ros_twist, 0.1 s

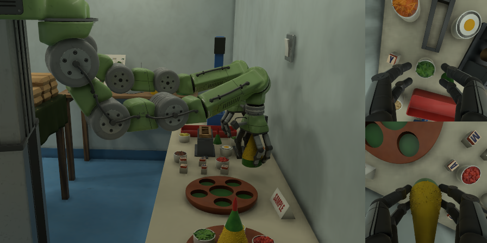R 625 -70 74, 1 0 -100, -32 95 0, 53, tips 18 -36 146, 18 33 146, -18 34 146, -18 -34 146. L 690 245 57, 0 0 -100, -100 -3 0, 59, tips 18 38 147, 18 -37 147, -18 -37 147, -18 37 147. Base. Camera 155 -1112 514, 21 94 -28, 98 -22 1

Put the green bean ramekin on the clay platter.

right_twist: {linear: {x: -0.201, y: -0.158, z: 0.003}, angular: {x: -0.01, y: 0.06, z: 0.74}}
right_gripper: {position: 0.038}
right_thumb: {thumb_x: 0.000, thumb_y: 0.000, thumb_z: 0.000}
right_index: {index_x: 0.000, index_y: 0.000, index_z: 0.000}
right_middle: {middle_x: 0.000, middle_y: 0.000, middle_z: 0.000}
right_ring: {ring_x: 0.000, ring_y: 0.000, ring_z: 0.000}
left_twist: {linear: {x: 0.000, y: 0.000, z: 0.000}, angular: {x: 0.00, y: 0.00, z: 0.00}}
left_gripper: {position: 0.059}
left_thumb: {thumb_x: 0.000, thumb_y: 0.000, thumb_z: 0.000}
left_index: {index_x: 0.000, index_y: 0.000, index_z: 0.000}
left_middle: {middle_x: 0.000, middle_y: 0.000, middle_z: 0.000}
left_ring: {ring_x: 0.000, ring_y: 0.000, ring_z: 0.000}
cmd_vel: {linear: {x: 0.000, y: 0.000}, angular: {z: 0.00}}
